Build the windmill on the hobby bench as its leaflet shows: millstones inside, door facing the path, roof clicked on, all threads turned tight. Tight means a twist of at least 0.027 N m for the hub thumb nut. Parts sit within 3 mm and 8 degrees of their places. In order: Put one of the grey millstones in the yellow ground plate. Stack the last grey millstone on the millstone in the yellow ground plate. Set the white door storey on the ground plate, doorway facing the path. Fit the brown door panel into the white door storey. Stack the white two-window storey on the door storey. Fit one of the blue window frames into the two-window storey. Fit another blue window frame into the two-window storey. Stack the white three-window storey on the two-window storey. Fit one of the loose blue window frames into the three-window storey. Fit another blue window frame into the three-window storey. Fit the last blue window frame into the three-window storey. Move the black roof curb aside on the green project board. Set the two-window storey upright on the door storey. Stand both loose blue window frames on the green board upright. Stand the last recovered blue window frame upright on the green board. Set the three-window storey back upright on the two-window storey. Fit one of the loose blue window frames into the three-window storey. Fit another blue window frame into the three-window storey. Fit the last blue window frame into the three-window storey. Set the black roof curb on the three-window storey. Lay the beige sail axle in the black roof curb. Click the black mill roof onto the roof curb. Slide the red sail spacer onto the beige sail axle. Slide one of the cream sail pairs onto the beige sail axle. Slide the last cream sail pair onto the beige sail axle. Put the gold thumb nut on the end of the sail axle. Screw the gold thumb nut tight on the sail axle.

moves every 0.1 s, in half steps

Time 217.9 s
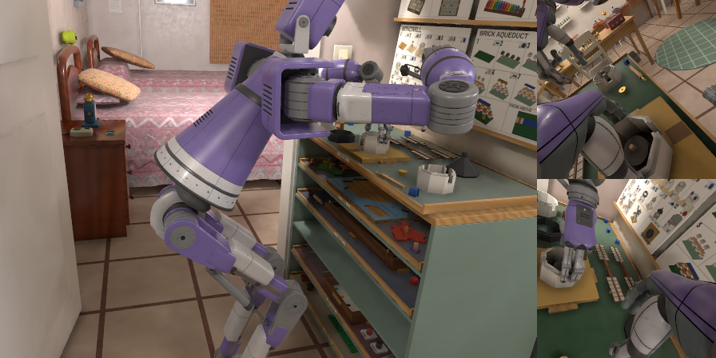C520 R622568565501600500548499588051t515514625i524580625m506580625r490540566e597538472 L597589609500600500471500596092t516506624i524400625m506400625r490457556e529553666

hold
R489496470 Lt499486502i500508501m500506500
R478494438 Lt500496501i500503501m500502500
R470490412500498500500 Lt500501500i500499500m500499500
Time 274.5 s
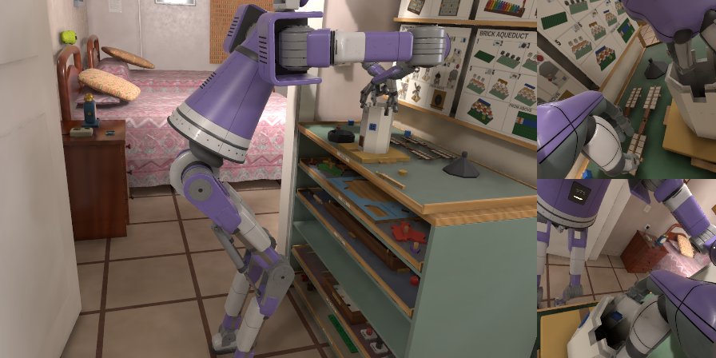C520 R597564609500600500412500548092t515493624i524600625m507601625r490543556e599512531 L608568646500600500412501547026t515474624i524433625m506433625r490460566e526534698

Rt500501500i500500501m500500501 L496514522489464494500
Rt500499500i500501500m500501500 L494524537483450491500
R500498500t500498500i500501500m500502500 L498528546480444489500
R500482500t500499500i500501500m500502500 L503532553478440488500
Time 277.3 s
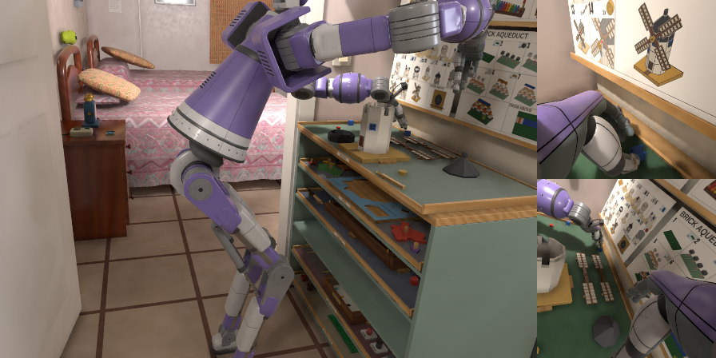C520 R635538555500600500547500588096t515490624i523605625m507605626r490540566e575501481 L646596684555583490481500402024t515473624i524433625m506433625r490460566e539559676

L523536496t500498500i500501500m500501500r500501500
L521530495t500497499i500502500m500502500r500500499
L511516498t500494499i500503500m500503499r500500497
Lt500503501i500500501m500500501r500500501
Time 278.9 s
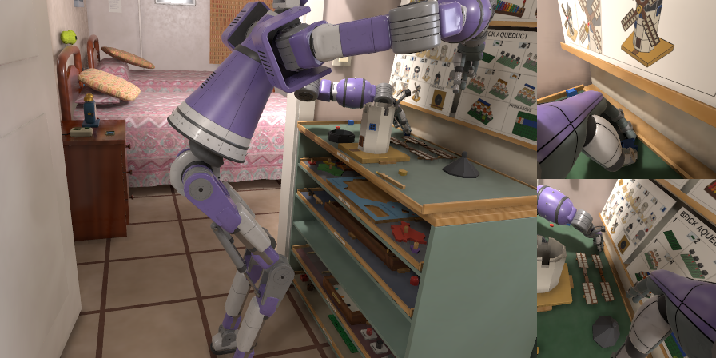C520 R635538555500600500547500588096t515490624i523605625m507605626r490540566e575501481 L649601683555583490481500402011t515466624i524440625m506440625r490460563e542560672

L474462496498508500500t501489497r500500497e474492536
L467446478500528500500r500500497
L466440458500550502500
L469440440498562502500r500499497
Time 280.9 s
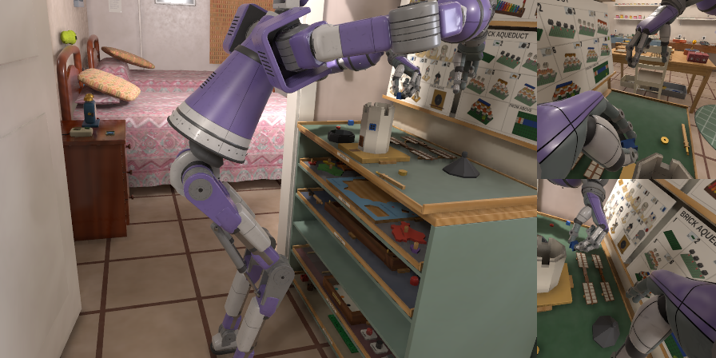C520 R635538555500600500547500588096t515490624i523605625m507605626r490540566e575501481 L613552609465582456423502564010t515466624i524441626m507441625r490457556e549542678

L455482444502562498500
L456492450502564500500
L458502459502562500500
L470520473500550500500
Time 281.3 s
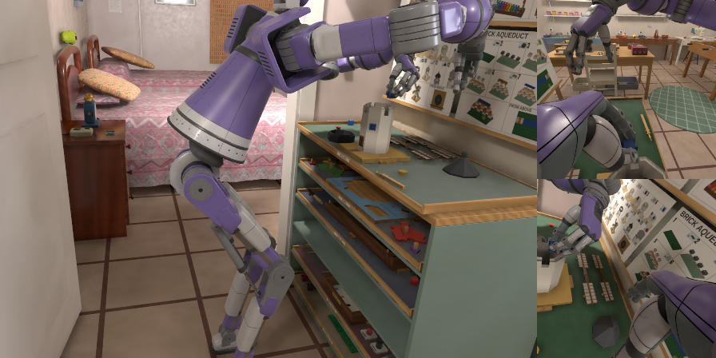C520 R635538555500600500547500588096t515490624i523605625m507605626r490540566e575501481 L603551600450583476458501591010t515466624i524441626m507441625r490457556e558539668

L482532485500540500500
L493526493500522500500
L498510498500508500500
hold
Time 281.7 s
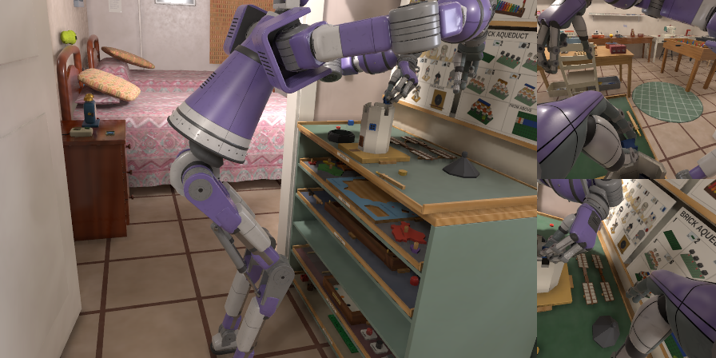C520 R635538555500600500547500588096t515490624i523605625m507605626r490540566e575501481 L601555599447583483471501596010t515466624i524441626m507441625r490457556e560539663

L500500500
L500502498
L500510498501496504500
L500518498501494506500
L500518500
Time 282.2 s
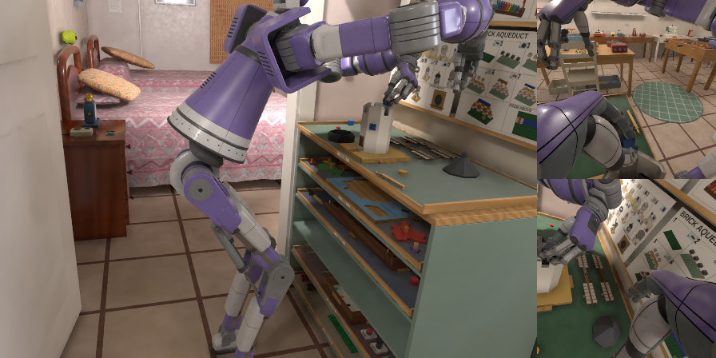C520 R635538555500600500547500588096t515490624i523605625m507605626r490540566e575501481 L601557599445582482469500595010t515466624i524441626m507441625r490457556e560540663

L500514500500498502500
L500510500
L500510500
L500508500
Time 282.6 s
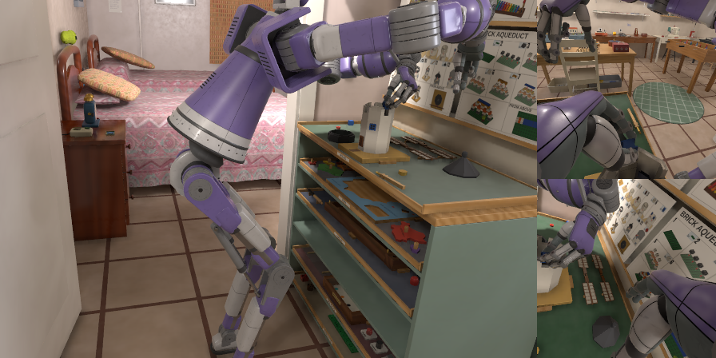C520 R635538555500600500547500588096t515490624i523605625m507605626r490540566e575501481 L601559599445581481468500595010t515466624i524441626m507441625r490457556e559542663

hold
hold
hold
L500510500
L500520500498498500500
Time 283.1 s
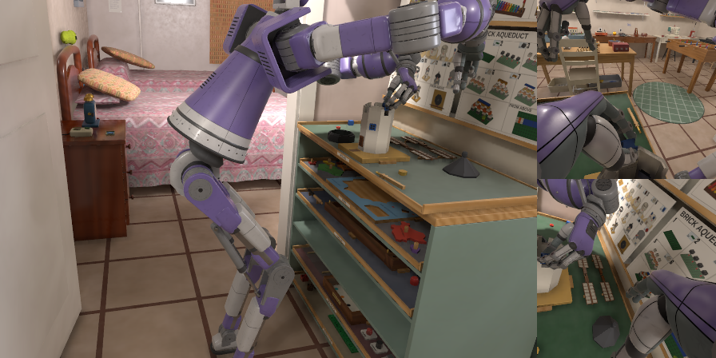C520 R635538555500600500547500588096t515490624i523605625m507605626r490540566e575501481 L601561599445581482468500595010t515466624i524441626m507441625r490457556e559543663

L500522500
L502518500498498500500
L502510500
L500504500
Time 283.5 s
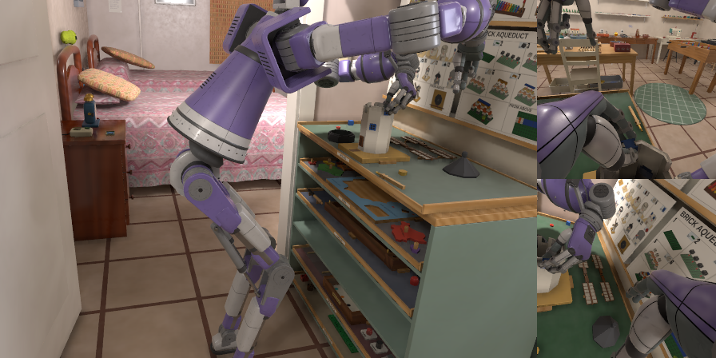C520 R635538555500600500547500588096t515490624i523605625m507605626r490540566e575501481 L601564599445581480467501594010t516466624i524441626m507441625r490457556e558545663

hold
hold
L500502500t503488497m499506498r500499500
L500502500500498498500
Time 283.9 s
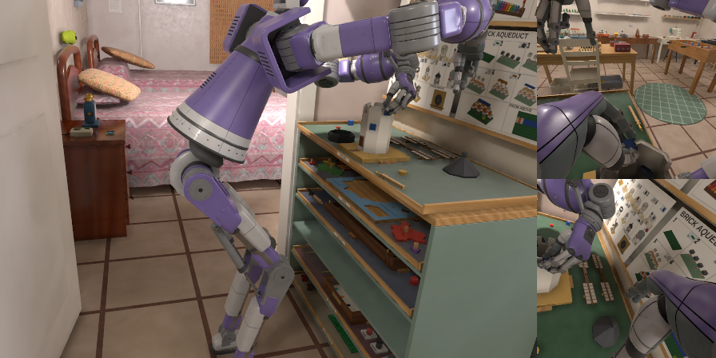C520 R635538555500600500547500588096t515490624i523605625m507605626r490540566e575501481 L601564599445581480467501594010t516466624i524441626m507441625r490457556e558545663

hold
hold
hold
Lt501494498i499503499m500503499
Lt500499500i500500501m501500500
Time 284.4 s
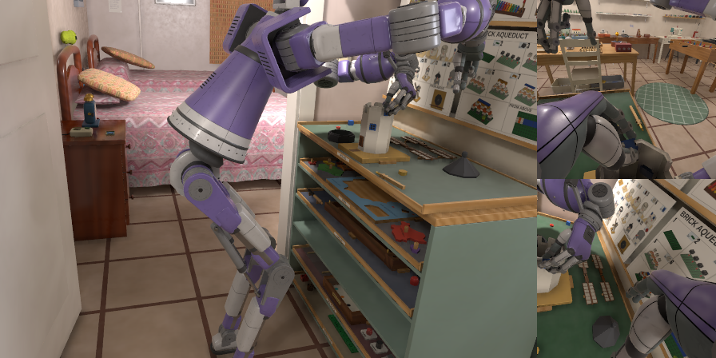C520 R635538555500600500547500588096t515490624i523605625m507605626r490540566e575501481 L601565599446582479466501594011t516467625i524441626m506441626r490457556e558545663

Lt500501500i500499500m500499500
L500498500t500502500i500498500m500498500
L500482500t500502500i500498499m499498500
L500462502502498500500t500503500i500497500m500497500
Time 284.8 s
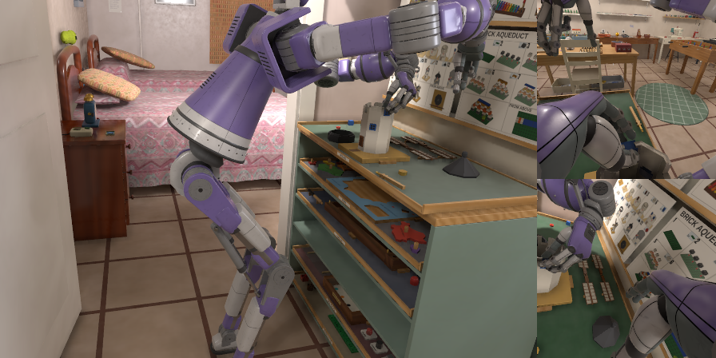C520 R635538555500600500547500588096t515490624i523605625m507605626r490540566e575501481 L601562599446582479466501594016t516469625i524439626m506439626r490457556e558545663

L505450509508484503500t500504500i500494500m500494500r500502504e499468520
L509448520513466506500r500503506
L518456535516454511500t499502500r500503507
L526466549518448515500i500499500r500501506
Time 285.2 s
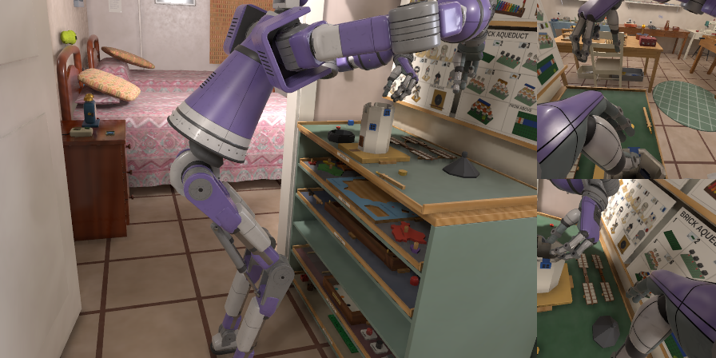C520 R635538555500600500547500588096t515490624i523605625m507605626r490540566e575501481 L604552604447581474444490582025t515473625i524433626m506433626r490460562e557538669

L533478558521446522500r500500504
L536490563522446524500
L538502565524450524500r500500501
L540510567526452525500r500500501
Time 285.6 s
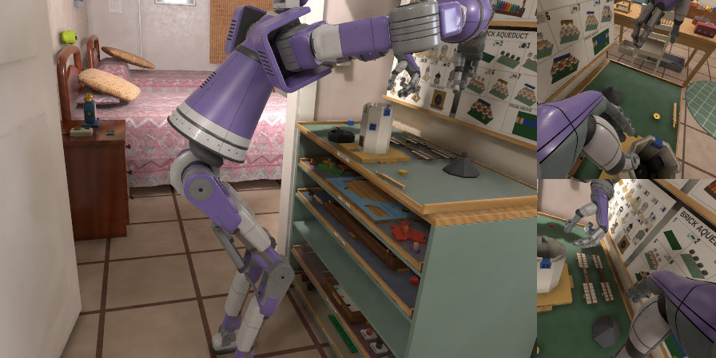C520 R635538555500600500547500588096t515490624i523605625m507605626r490540566e575501481 L612551617445577467422467552025t515473625i524433626m506433626r490460565e555531674

L539520571530452525500
L537526573533452522500
L532532574537454520500
L530536578539456519500
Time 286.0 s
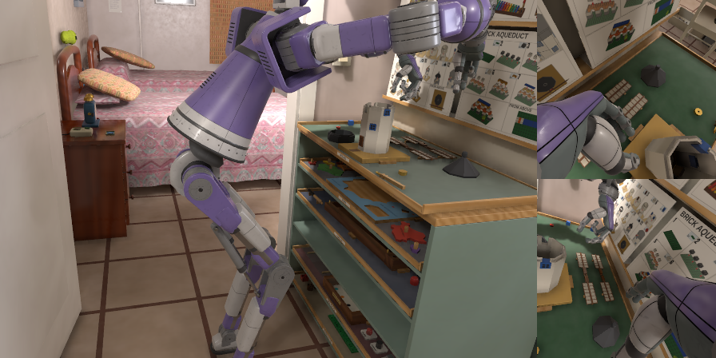C520 R635538555500600500547500588096t515490624i523605625m507605626r490540566e575501481 L619556632444576466417445513025t515473625i524433626m506433626r490460566e557525674

L525542581542458515500e507474495
L519544582545458511500e504476499
L513546583547458508500
L506548584548460504500
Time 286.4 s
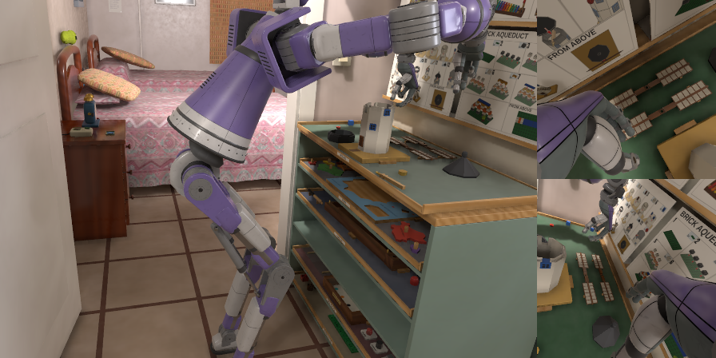C520 R635538555500600500547500588096t515490624i523605625m507605626r490540566e575501481 L623566650448581474425442470025t515473625i524433626m506433626r490460566e558521673

L500546585547462498500
L494548588549462496500
L487546589548462492500
L481544590548462490500
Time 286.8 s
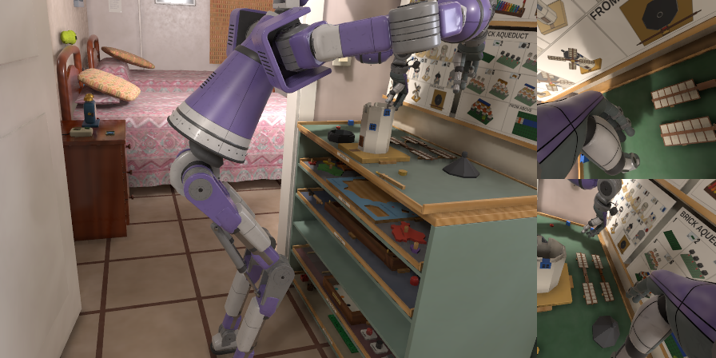C520 R635538555500600500547500588096t515490624i523605625m507605626r490540566e575501481 L622576669457589489437461433025t515473625i524433626m506433626r490460566e555523677

L473540591545462485500
L466538594545460483500e468510533
L460536595544458481500
L456530594542458481500
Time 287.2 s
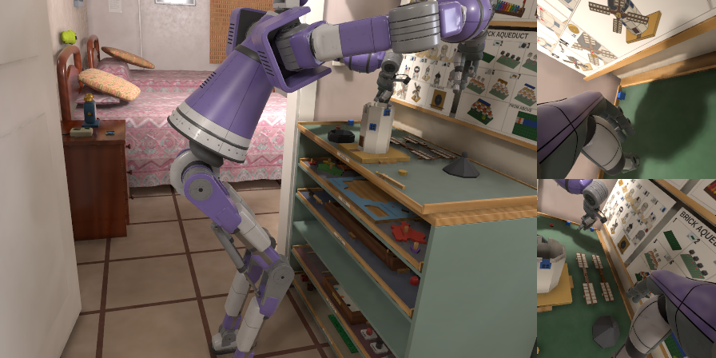C520 R635538555500600500547500588096t515490624i523605625m507605626r490540566e575501481 L615583689469595508457493410025t515473625i524433626m506433626r490460566e549525683

L450528593538460480500
L448526591536460480500
L447524587534458481500e472516520
L446524578529458483500e477514514
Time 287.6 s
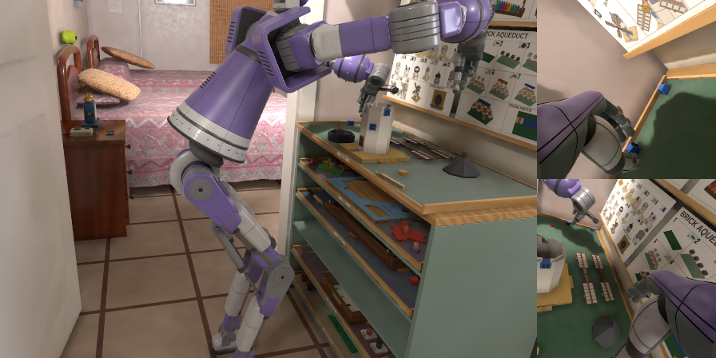C520 R635538555500600500547500588096t515490624i523605625m507605626r490540566e575501481 L605588709478595524487521403025t515473625i524433626m506433626r490460566e541530689

L457526562522470487500
L473530538511484494500
L487524516504494499500
hold
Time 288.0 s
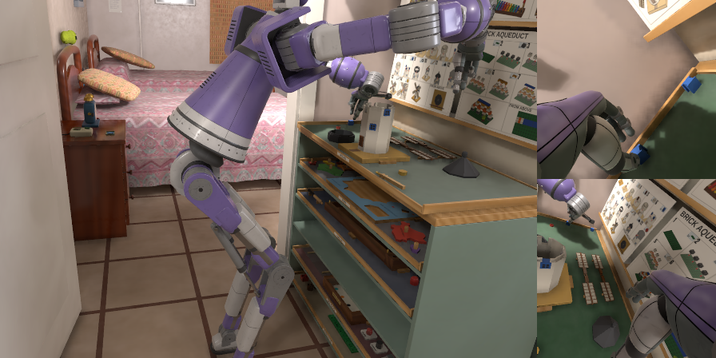C520 R635538555500600500547500588096t515490624i523605625m507605626r490540566e575501481 L600593716479594528499529404025t515473625i524433626m506433626r490460566e539533690

L500500500
hold
L500502500t500499500i500501500m500501500
L495516503
L492532509
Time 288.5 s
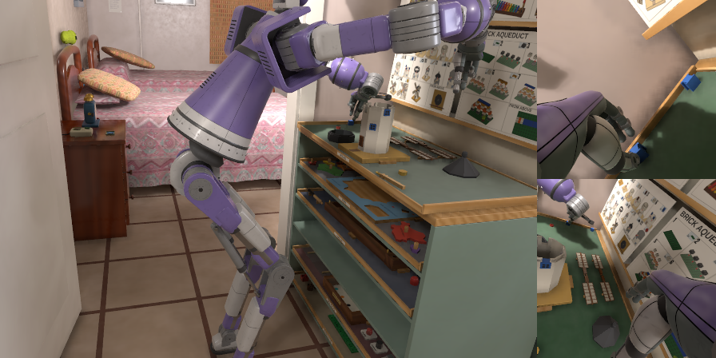C520 R635538555500600500547500588096t515490624i523605625m507605626r490540566e575501481 L600595716479594528499529404023t515472625i524434626m506434626r490460566e539533690

L490538513
L492532509
L495518505
hold
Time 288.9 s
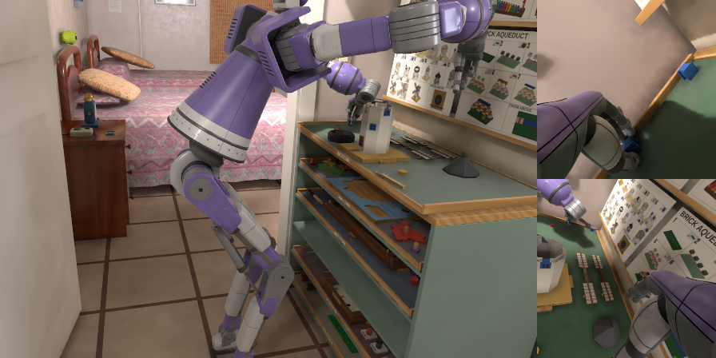C520 R635538555500600500547500588096t515490624i523605625m507605626r490540566e575501481 L598601718479594528498529404023t515472625i524434626m506434626r490460566e538536690

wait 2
Lt500494500i500507500m500506500
hold
Lt500494499i500507499m500506499
Lt500494499i499507499m500506499
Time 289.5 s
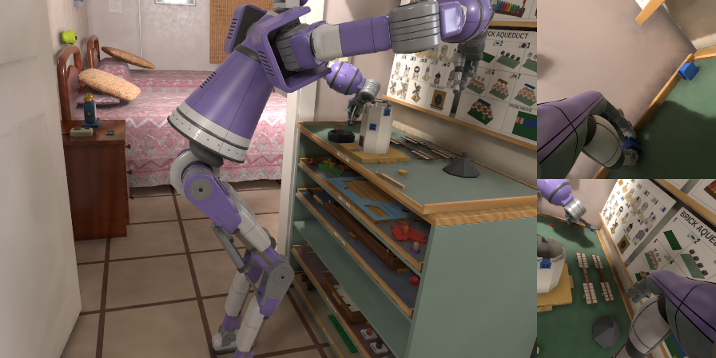C520 R635538555500600500547500588096t515490624i523605625m507605626r490540566e575501481 L598601718479594528498529404013t515468625i524440626m506439626r490460566e538536690

Lt500497499i499503499m500502499
Lt501492498i499504499m500503499r500500499
Lt501487496i499505498m500504498r500500497
Lt501486496i499506498m500505498
